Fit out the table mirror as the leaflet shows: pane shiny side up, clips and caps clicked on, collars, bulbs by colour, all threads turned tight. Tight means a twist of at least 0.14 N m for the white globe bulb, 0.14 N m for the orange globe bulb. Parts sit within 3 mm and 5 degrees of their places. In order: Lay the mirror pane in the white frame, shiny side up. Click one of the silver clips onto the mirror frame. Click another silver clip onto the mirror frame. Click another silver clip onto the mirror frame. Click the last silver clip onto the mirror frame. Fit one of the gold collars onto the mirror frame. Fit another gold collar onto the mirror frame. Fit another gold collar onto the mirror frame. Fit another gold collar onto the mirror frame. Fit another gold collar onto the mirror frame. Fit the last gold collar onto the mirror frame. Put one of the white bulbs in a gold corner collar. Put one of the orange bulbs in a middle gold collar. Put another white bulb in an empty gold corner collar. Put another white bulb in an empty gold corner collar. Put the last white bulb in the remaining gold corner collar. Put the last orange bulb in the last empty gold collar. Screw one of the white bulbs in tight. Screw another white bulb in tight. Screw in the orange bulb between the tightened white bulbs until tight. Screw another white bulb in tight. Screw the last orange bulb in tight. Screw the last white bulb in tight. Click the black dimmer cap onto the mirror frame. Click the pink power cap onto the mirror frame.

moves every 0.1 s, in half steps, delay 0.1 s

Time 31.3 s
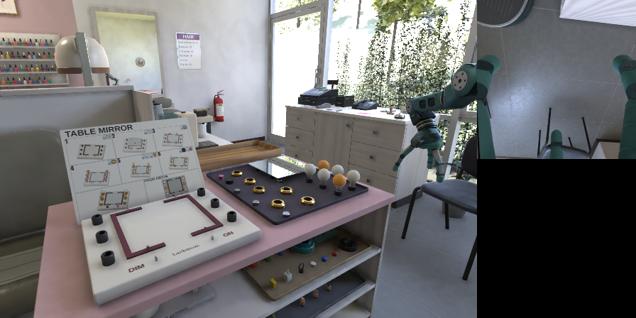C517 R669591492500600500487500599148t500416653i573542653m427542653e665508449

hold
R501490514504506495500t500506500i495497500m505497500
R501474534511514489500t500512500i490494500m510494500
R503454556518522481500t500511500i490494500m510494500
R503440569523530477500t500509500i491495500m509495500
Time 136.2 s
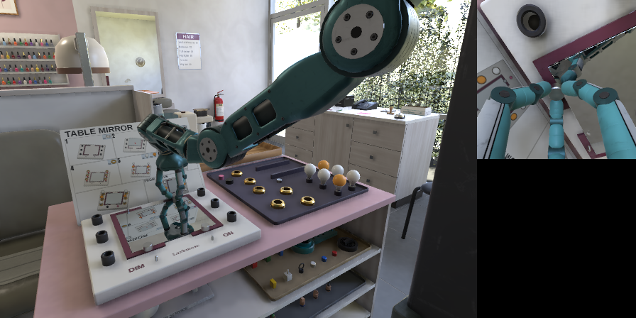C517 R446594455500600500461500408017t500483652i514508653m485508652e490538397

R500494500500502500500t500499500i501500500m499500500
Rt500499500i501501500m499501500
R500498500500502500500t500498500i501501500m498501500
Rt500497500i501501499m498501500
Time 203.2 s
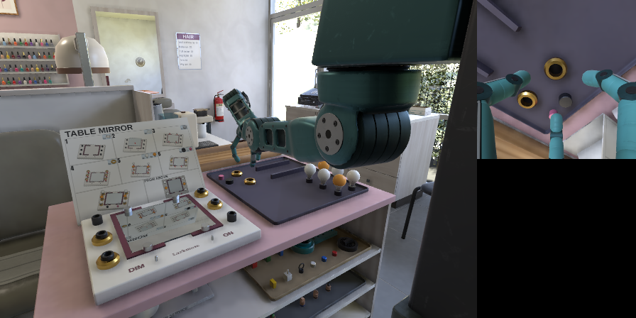C517 R508583504500600500426500433075t500454652i540523653m460523653e517544432

R500530500e499536502
R500516500
hold
hold
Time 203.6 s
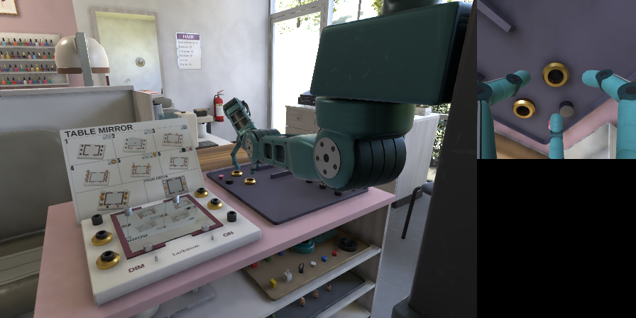C517 R508588504500600500426500433075t500454652i540523653m460523653e517548432

hold
hold
hold
R500524500t500505495i496497495m504497495
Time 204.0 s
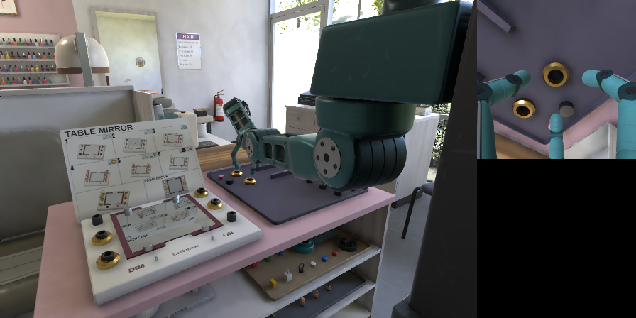C517 R508588504500600500426500433075t500454652i540523653m460523653e517548432

R501546498
R501556498t500506494i495497493m505497493
R499550502t500505494i496498493m504498493
R500546500t500506492i496498493m504498493
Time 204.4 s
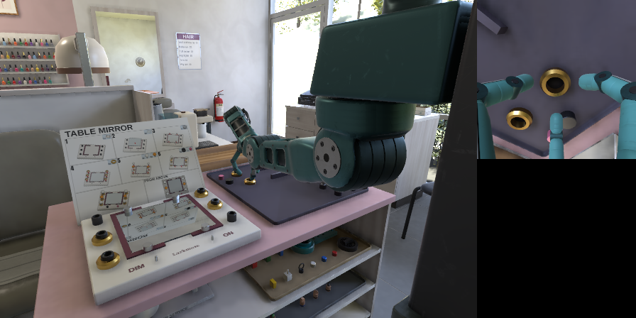C517 R508597503500600500426500433062t500460647i534520646m466520646e517552431

R500538500i496498493m504498493
R500530500i496498494m504498494
R500524500i496498496m504498496
R500516500t500501498i496498498m504498498
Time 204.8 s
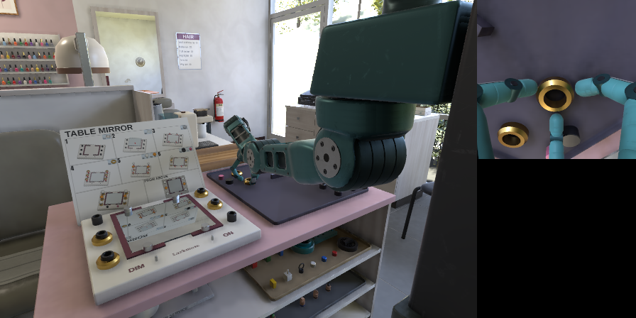C517 R508605503500600500426500433050t500466639i528516637m472516637e517555430

R500512500t500502497i496498499m504498499
Rt500504498i495497500m505497500
Rt500504499i500500499m501500500
Rt500501501i499499499m501499499
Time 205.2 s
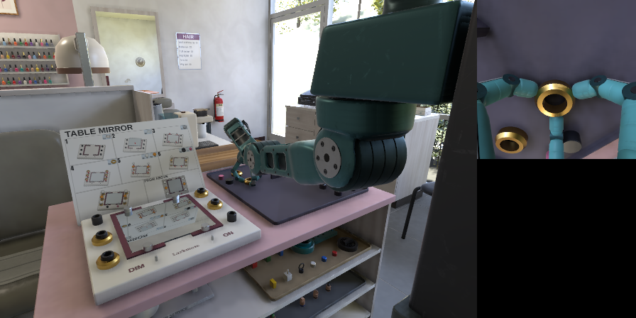C517 R509606504500600500426500433045t500467637i525515637m475515637e517556430

R500504500t500503500i496498497m504498497
Rt500504499i492496496m507496496
Rt500505499m508496496
Rm507496497
hold
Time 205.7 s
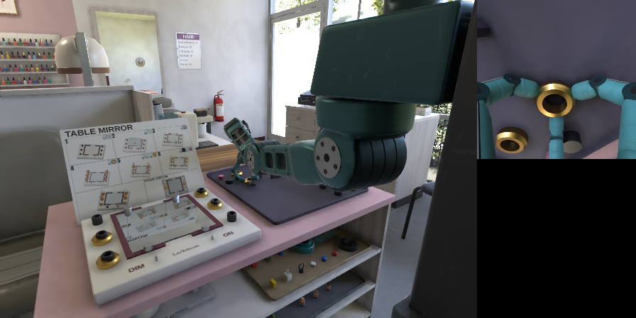C517 R509606504500600500426500433043t500468637i525514635m476514636e517556430

R498498499
R498474499
R497446498
R483422493502494501500
R463420480500488500500
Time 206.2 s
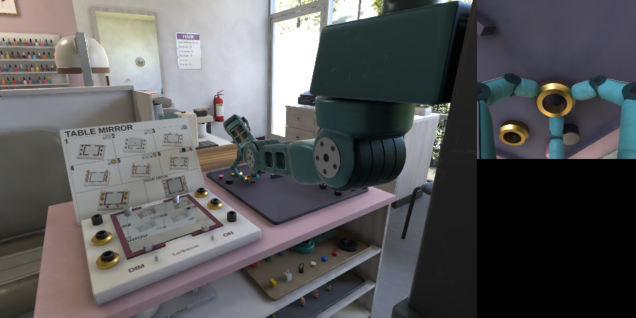C517 R508601504500600500426500433043t500468638i525514635m476514636e517554430

R434438466500480500500
R412460457498474499500
R400474450498470499500
R399476447500468500500
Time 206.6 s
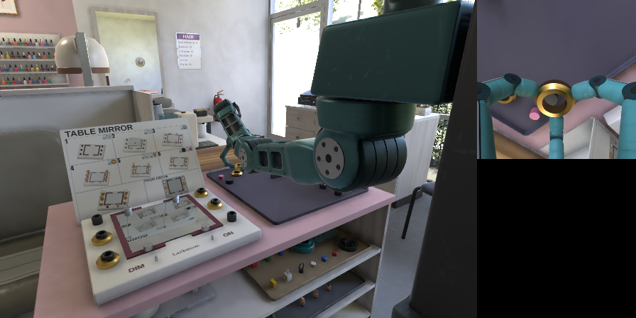C517 R494587496500600500437500422043t500468638i525514635m476514636e508554427

R404480443500468500500t500506497i494496498m506497498
R403482440499470502500
R403484440499470502500
R404486438500470500500
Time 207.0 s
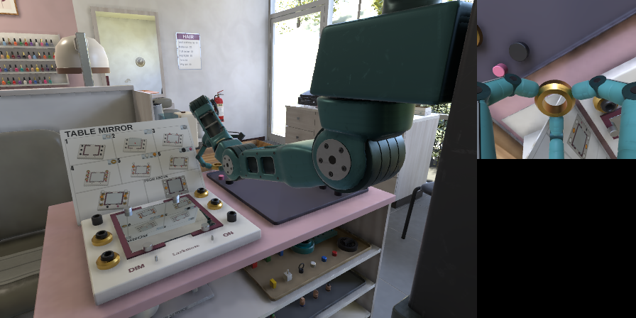C517 R473583485500600500456500410043t500468637i525514636m475514636e497556420

R407488438498470499500
R406488435498468499500
R407490433499468502500
R408492432501470503500
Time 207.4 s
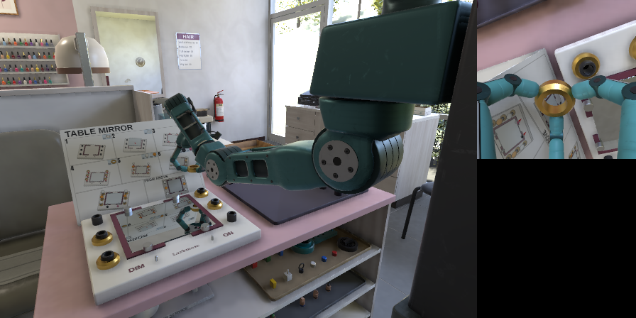C517 R454581472501600500477500403043t500468637i525514636m475514636e488556412

R412496429499470502500
R413498427500470500500
R414500426500470500500
R415500424500470500500
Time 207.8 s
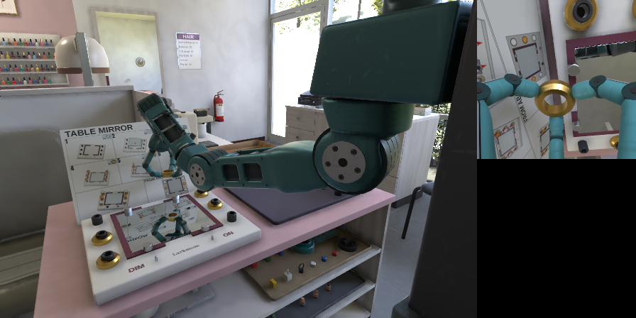C517 R436580457500600500498500400043t500468637i525514636m475514636e479555403

R416502422499468502500
R417506421499468502500
R420510420500470500500
R421510418500470500500
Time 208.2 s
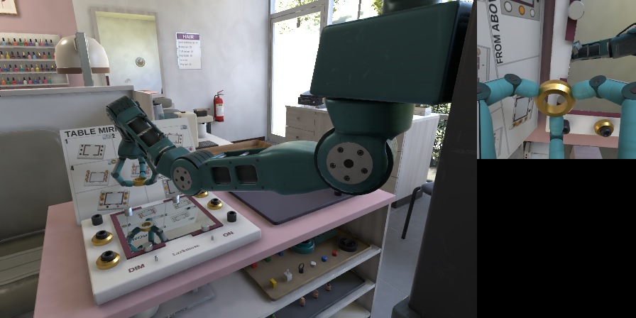C517 R418581441500600500520500402043t500468637i525514636m475514636e472552393

R423510417499470502500
R427512419499470502500
R442512433499476502500
R459508452501482503500
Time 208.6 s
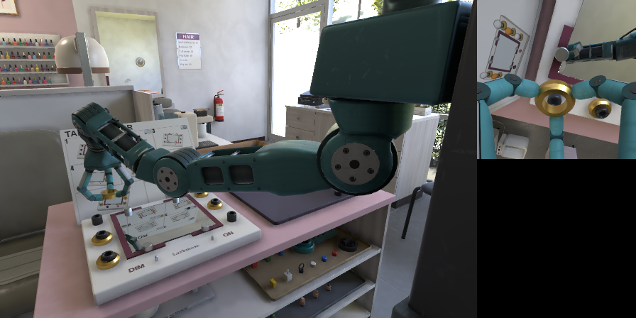C517 R405583426501600500538500408043t500468637i525514636m475514636e468549386

R478504475
hold
R500500500500500500500
hold
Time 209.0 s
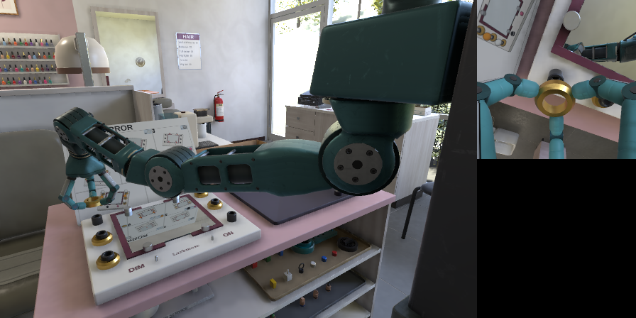C517 R399584419500600500546500411043t500468637i525514636m475514636e466547382

hold
R500516500
R500532500
R502542501
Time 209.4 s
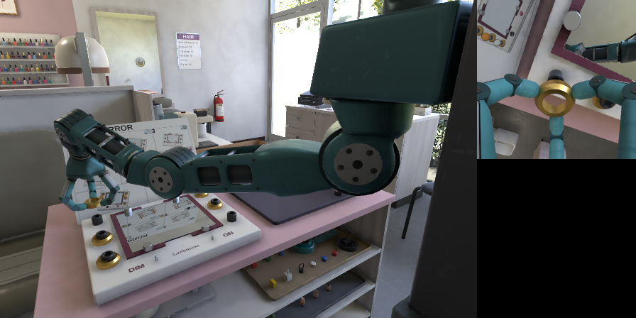C517 R399587419500600500546500411043t500468637i525514636m475514636e466549382

R500542500
R500538500
R501532498
R500526500
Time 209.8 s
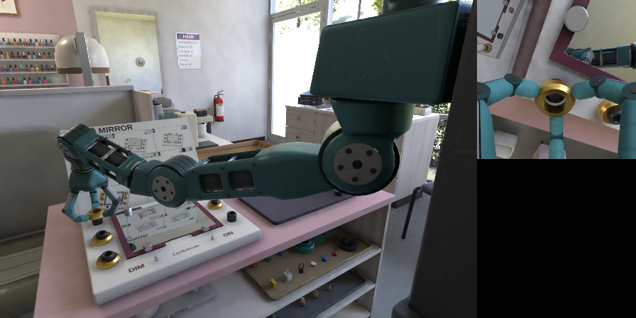C517 R399594419500600500546500411043t500468637i525514636m475514636e467552382

R500522500
R500520500
R500516500
R500508500
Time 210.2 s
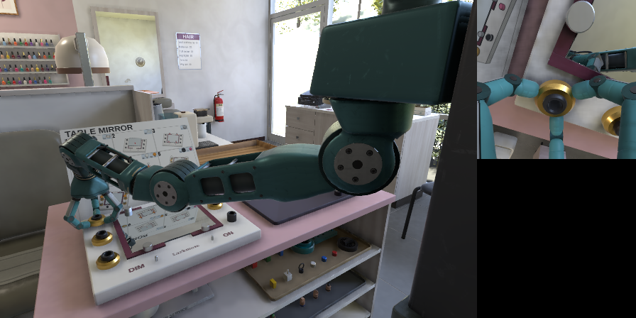C517 R399599419500600500546500411043t500468637i525514636m475514636e468555381

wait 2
Rt500503499i497498499m503499499
R500500500t500501500i499500500m501500500
R500496500500502500500t500499500i501500500m499500500
R500488500t500498503i501501500m499501500
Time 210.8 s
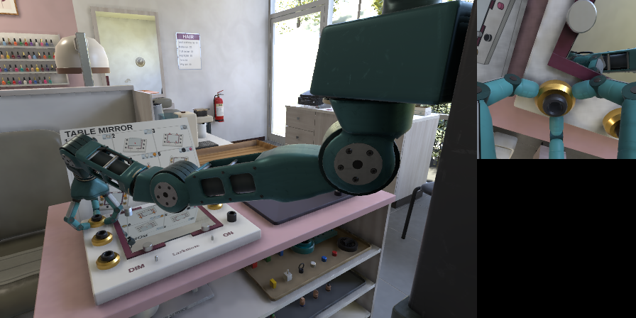C517 R399599419500600500546500411044t500468637i525515636m475514636e468555381

R500464500t500498504i502501500m498501500
R500438500t500498504i502501501m498501500
R502416501t500494509i509505511m491505511
R507406504t500490511i513507516m487508516
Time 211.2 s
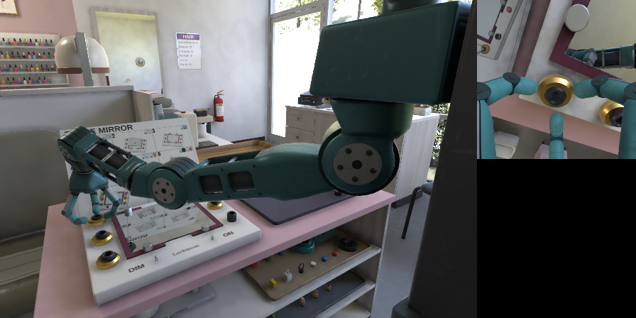C517 R399591419500600500545501411050t500465642i528516637m473516637e466550382

R530416520498504499500t500483509i514508512m485509513
R557434536498506499500t500484504i515509506m485509506
R581460552498508499500t500483501i515509502m485509502
R590476560498510499500t500485500i514508501m486508501
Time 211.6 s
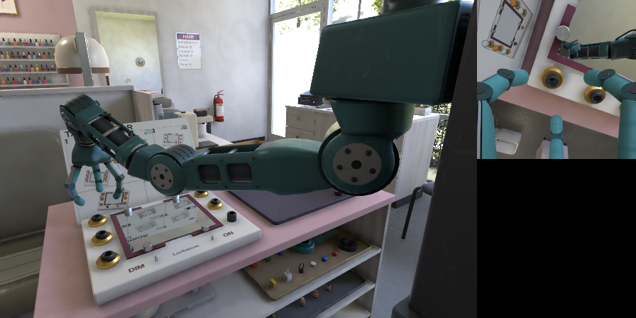C517 R407575424500600500542500409090t500447653i546526652m454526652e469550387

R594486565498512499500m491505500
R595490568498510499500
R595492568498510499500
R594494569499510497500
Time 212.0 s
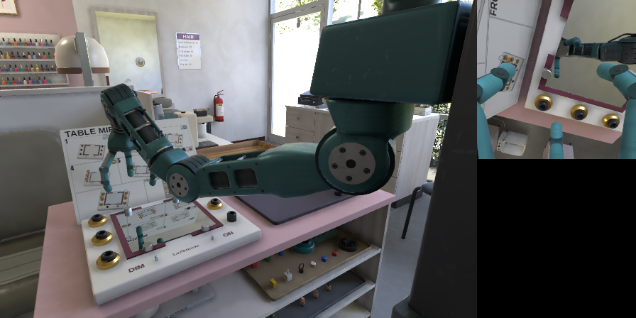C517 R423572436499600499536500407114t500434653i556533653m443533653e474556394

R590496572499512497500
R589498574498512499500
R586500574498510499500
R588502575500510500500
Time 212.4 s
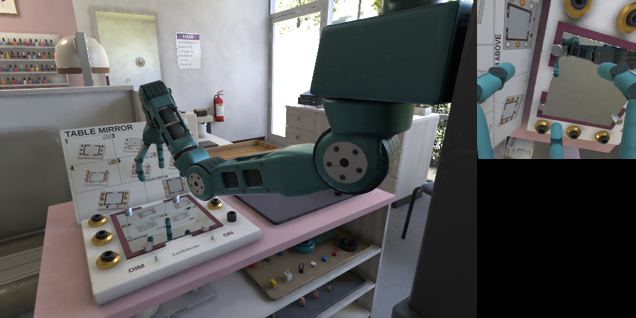C517 R444571452499600498528499404115t500434653i557533653m443533653e485560407

R584502578500512500500
R583506579500512500500
R580508580498510499500
R579512582500510500500
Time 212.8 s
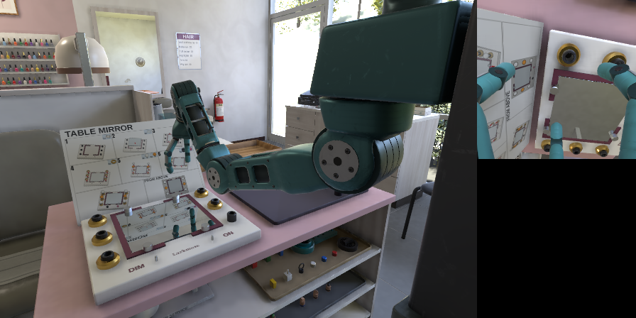C517 R461572468499600498521498402115t500434653i557533653m443533653e496560417

R578512584500510500500
R576516584500512500500
R575516586500512500500
R572518587502510501500
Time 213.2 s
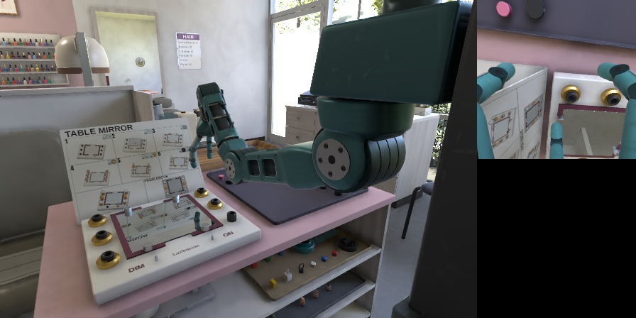C517 R477575485499600497513497401115t500434653i557533653m443533653e506556425

R571520588502510501500
R567526586502510501500
R557538576502510501500
R545550561502508501500
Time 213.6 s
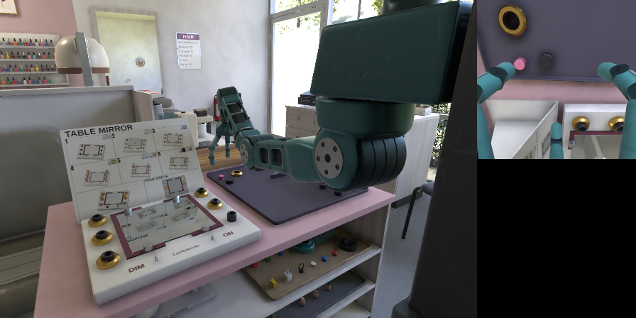C517 R492580503499600497506497400115t500434653i557533653m443533653e516548432

R525556536
R508552514
R499536502
R497514501
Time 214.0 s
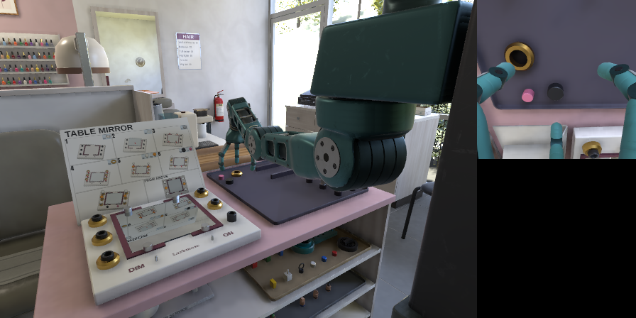C517 R496589509498600497503497400115t500434653i557533653m443533653e518547433

hold
hold
R500514500
R500530500
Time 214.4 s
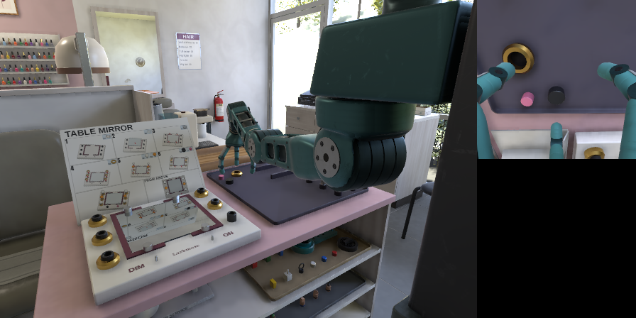C517 R496591509498600497503498400115t500434653i557533653m443533653e518549432

R499538502
R499532502
R500526500
R500520500
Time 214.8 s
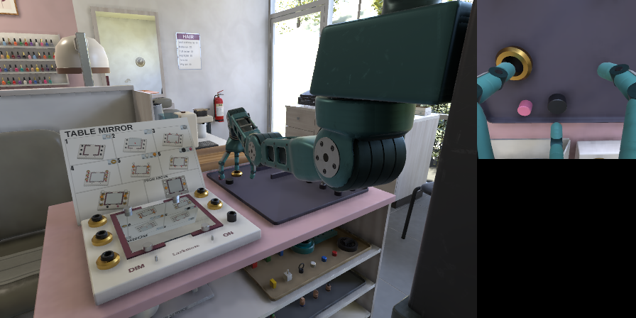C517 R496598510498600497503497400115t500434653i557533653m443533653e518552432

R500514500
R500510500
R501504498498500499500
R503500495
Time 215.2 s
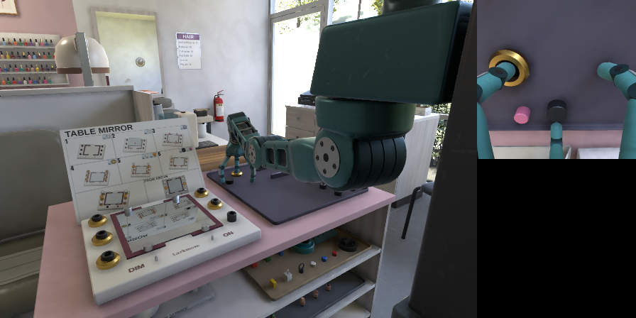C517 R496601510498600497503497400115t500434653i557533653m443533653e518553432

R508496491497502498500
R513496487492504498500
R514494485490504497500
R515494483490502497500
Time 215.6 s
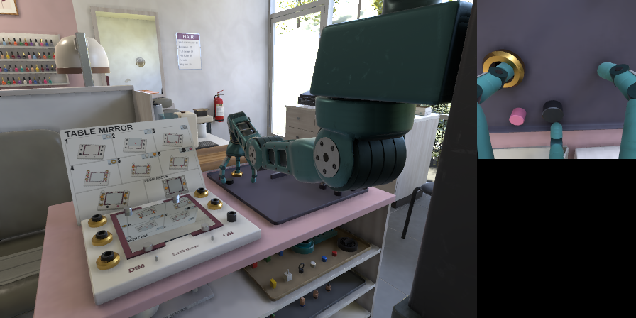C517 R498600508499600494502494400115t500434653i557533653m443533653e519553432

R515496483491502495500
R515494483491504495500
R515494483490504497500
R515494483490504497500
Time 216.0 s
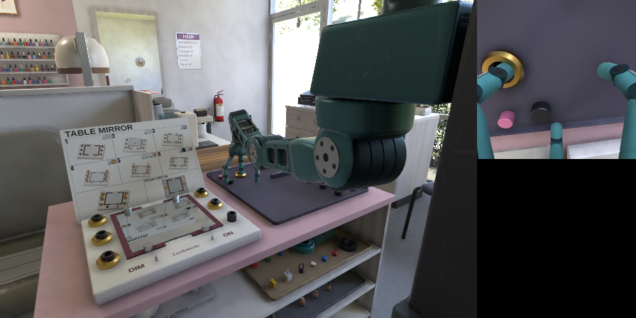C517 R501599504502599488500488401115t500434653i557533653m443533653e519552432

R516496484490502497500
R515496483491502495500
R516494481491504495500
R516494481491504495500
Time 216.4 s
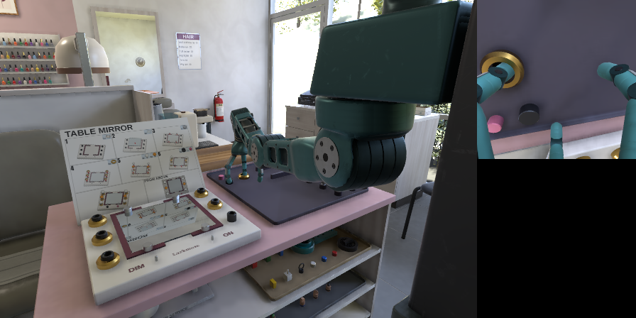C517 R504598501504598482497482402115t500434653i557533653m443533653e520552432

R516496484490504497500
R516496484489502496500
R516496484489502496500
R514496485491504495500
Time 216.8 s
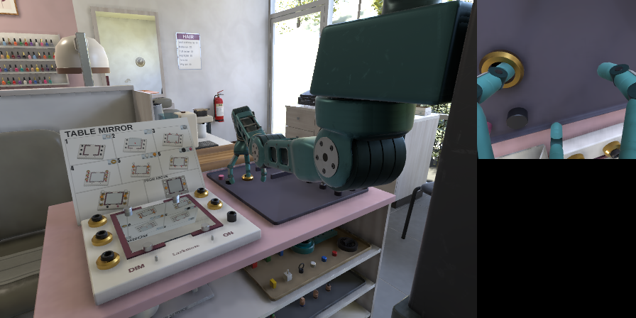C517 R508597497507596474494475403115t500434653i557533653m443533653e521551433

R512496488
R506498494497502498500
hold
hold
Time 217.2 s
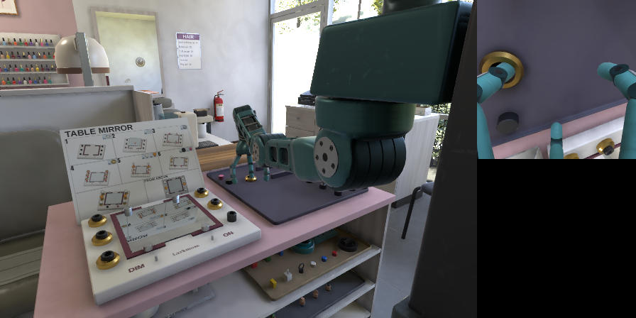C517 R510597495509595470491471405115t500434653i557533653m443533653e521550433

hold
R501490498t500507500i496498500m504498500
R500478500t500513500i491495500m509495500
R500470504502500501500i491495500m510494500
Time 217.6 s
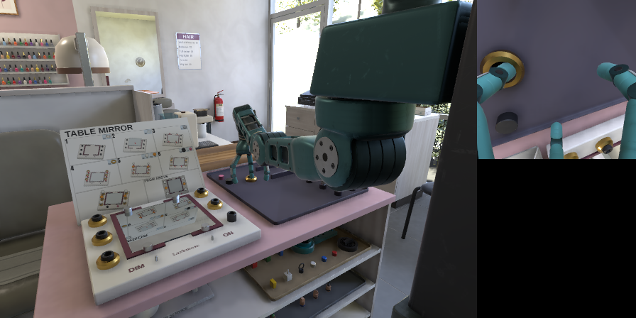C517 R510595494509595470491471405111t500437653i555532653m445532653e521550433

R500468512506504501500i491495500m510494500
R502476520512510503500t500503500i490494500m510494500
R502486529517514503500t500503500m504498500
R501494533520516505500t500505500i496498500m504498500
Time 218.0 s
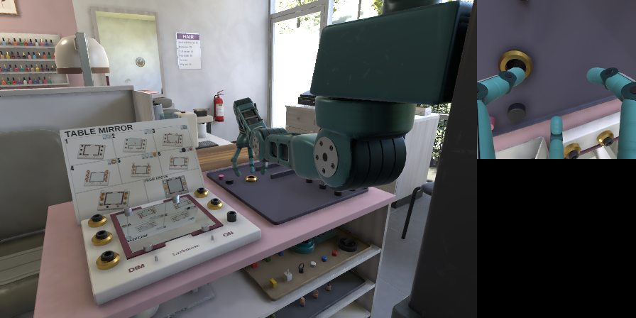C517 R510590498506597476487477404086t500447653i543525653m457525653e521548434

R499494537520516505500i498499500m503498500
R502496536521516503500t500505500
R501496533520514502500t500502499i496498499m503498499
R502498529518512501500t500506499i491495498m508496498
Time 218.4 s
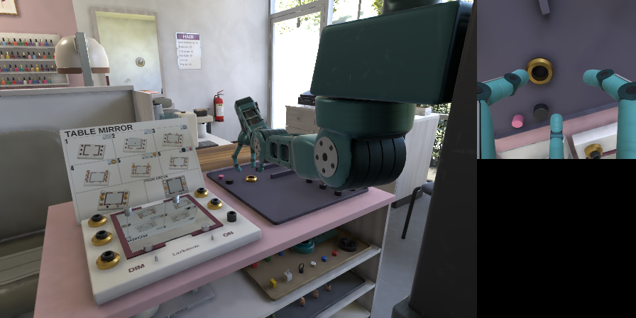C517 R510589505501599489477490403077t500453653i541523653m460523653e522548434

R499496525516510500500t500501500i499500500m499500500
R499498518512508500500
R500498512508506502500m496502501
R500498507504504500500
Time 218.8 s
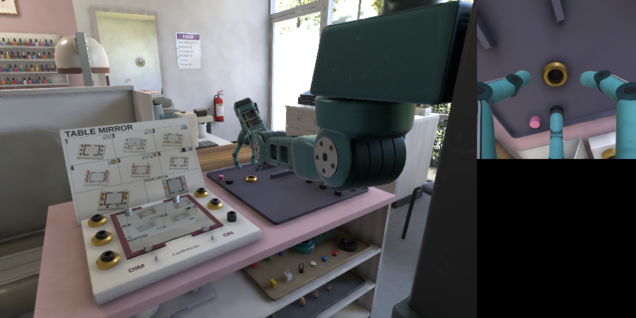C517 R510589510500600499470499404073t500454652i538522653m461523652e522550433

hold
hold
hold
R499522497500504500500t500505495i495497494m504498495
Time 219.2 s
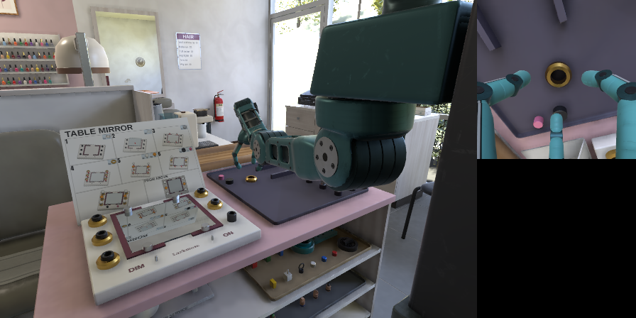C517 R510588511500600500469500405075t500454653i539522653m460523652e522550433

R500544496500510500500
R501554494500512500500t500505494i496498493m505497493
R502550497500512500500t500505494i497498493m505497493
R501544498t500506492i497498493m504497493
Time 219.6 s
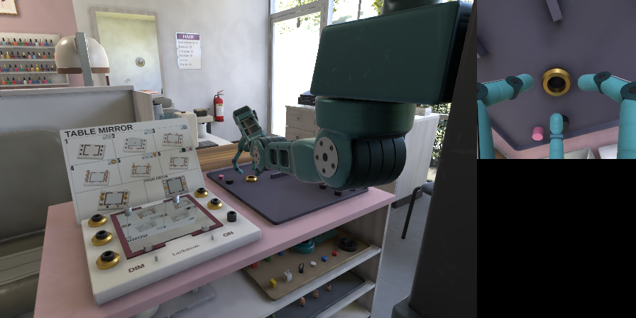C517 R510598510500600500462500407061t500461646i533519645m467519645e522555432

R501538498i496498493m504498493
R501530498i496498494m504498494
R501524498t500501498i496498496m504498496
R500518500t500501498i496498498m504498498
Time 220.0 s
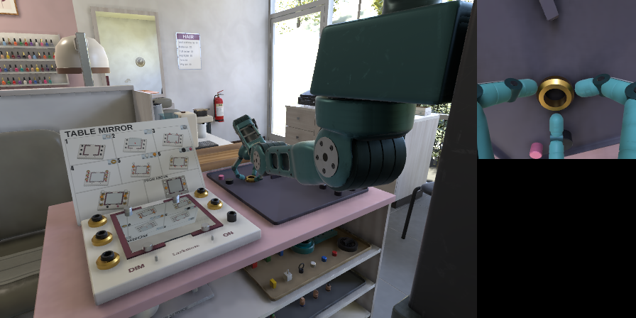C517 R510605510500600500461500408050t500466639i528516637m472516637e522558431

R499512502t500502497i496498500m504498499
R500506500t500503498i496498500m505497500
Rt500504499i501500500m501500500
Rt500501501i498499499m502499499
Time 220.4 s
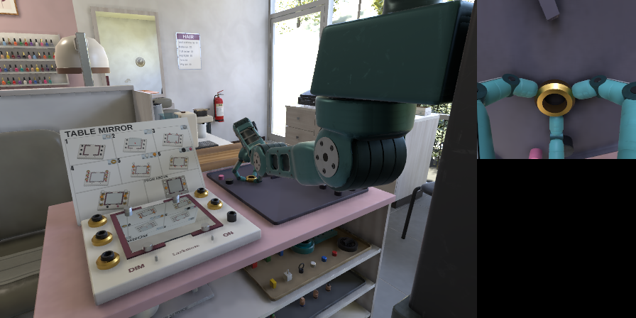C517 R510606510500600500461500408045t500467637i526515637m475515637e522558431

Rt500503500i495497497m504497497
Rt500505499i492495496m508496496
hold
hold
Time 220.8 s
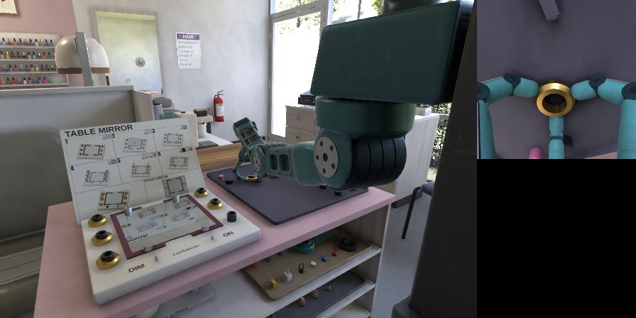C517 R510606510500600500461500408043t500467638i525514636m476514636e522558431

R500482500
R500464500i494496497
R499448502
R500452500
